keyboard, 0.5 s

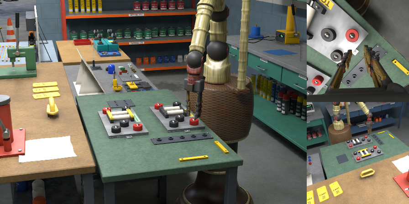R 200 743 2118, 0 100 1, 84 1 -55, 38. Base. Camera 832, 0 31 95, 100 0 0

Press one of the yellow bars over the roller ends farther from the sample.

> d42 s95 q20
